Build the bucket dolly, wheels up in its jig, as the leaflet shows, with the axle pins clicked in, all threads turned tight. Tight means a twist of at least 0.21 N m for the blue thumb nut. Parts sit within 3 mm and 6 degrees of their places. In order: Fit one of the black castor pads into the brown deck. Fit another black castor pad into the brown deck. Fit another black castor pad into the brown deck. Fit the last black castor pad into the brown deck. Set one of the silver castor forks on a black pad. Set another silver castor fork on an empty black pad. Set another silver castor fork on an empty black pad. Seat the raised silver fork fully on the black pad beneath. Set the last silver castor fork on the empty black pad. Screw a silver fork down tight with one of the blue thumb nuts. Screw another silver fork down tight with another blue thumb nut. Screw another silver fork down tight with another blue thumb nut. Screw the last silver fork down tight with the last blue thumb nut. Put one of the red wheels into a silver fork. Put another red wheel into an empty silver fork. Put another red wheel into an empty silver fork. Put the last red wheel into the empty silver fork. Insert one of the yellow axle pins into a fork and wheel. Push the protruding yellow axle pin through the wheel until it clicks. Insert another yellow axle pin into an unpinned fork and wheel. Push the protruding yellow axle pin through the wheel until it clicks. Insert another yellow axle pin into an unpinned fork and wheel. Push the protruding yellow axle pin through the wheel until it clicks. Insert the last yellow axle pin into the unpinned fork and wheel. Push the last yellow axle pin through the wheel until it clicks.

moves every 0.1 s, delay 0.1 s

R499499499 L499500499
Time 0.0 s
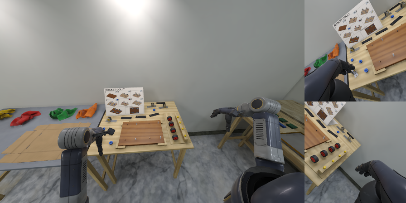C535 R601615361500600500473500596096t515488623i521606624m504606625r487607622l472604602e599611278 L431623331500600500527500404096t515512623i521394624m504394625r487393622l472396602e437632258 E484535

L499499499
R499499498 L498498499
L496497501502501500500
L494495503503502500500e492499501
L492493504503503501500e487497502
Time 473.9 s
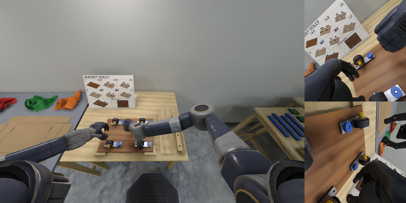C549 R467663342519570569403525501016t515525625i515569626m506543574r490540566l479539560e555593311 L423655319500600500500500400042t515482624i524425625m506424625r490460566l479460559e371568244 E500549

R526498503488508502500
R528499503486509503500
R529498503485510503500e523489501
R528498503485511503500
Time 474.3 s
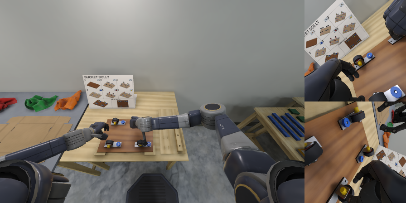C549 R478663343524583551403522509016t515525625i515569626m506543574r490540566l479539560e565590311 L423655319501600500500500400042t515482624i524425625m506424625r490460566l479460559e371568244 E500549

R527498504486511504500
R527498504486510504500
R526498503486510505500
R526499503486510505500
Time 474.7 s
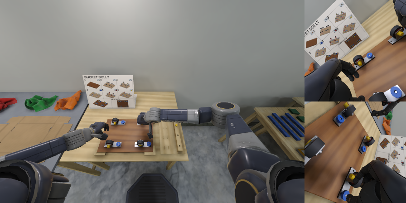C549 R490663344525593528404519520016t515525625i515569626m506543574r490540566l479539560e575588309 L423655319501600500500500400042t515482624i524425625m506424625r490460566l479460559e371568244 E500549

R526499503486510506500e520497493
R525499504486510506500e519498492
R525499503486510507500e519502489
R525499503487510507500
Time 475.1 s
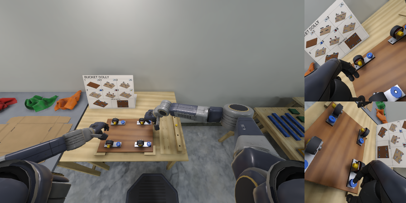C549 R500663344518598504406516531016t515525625i515569626m506543574r490540566l479539560e584587305 L423655319500600500500500400042t515482624i524425625m506424625r490460566l479460559e371568244 E500549

R526500503487511507500
R526500502487511508500
R526500502488510509500
R526500503488510509500
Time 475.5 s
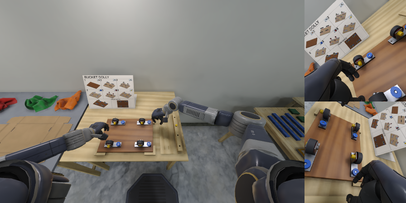C549 R511664345505599484411511543016t515525625i515569626m506543574r490540566l479539560e592592298 L423655319500600500500500400042t515482624i524425625m506424625r490460566l479460559e371568244 E500549

R526500503488510509500e512509485
R527500502489510510500e511509485
R528500502490510510500
R528500502489510510500
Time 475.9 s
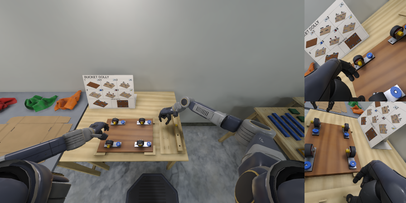C549 R522663346486594468417507555016t515525625i515569626m506543574r490540566l479539560e597596290 L423655319500600500500500400042t515482624i524425625m506424625r490460566l479460559e371568244 E500549

R528501502489510511500
R529502502490510511500
R530503502491510511500
R531503502491510511500e501507490
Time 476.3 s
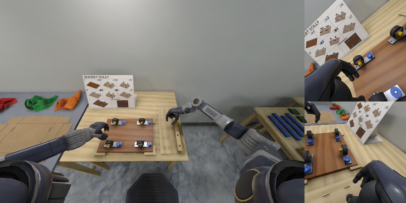C549 R534664347465584458425503567016t515525625i515569626m506543574r490540566l479539560e598602283 L423655319500600500500500400042t515482624i524425625m506424625r490460566l479460559e371568244 E500549

R530504501492509511500e499506494
R528506501493508510500e497506496
R519508500495506508500
R511509500496504505500
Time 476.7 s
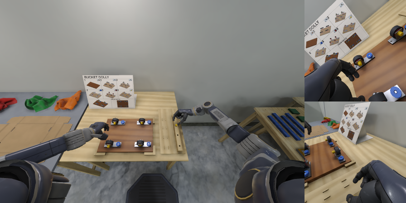C549 R544666348448573455434499575016t515525625i515569626m506543574r490540566l479539560e597605281 L423655319500600500500500400042t515482624i524425625m506424625r490460566l479460559e371568244 E500549

R505506500498502502500
hold
hold
hold
R499507496
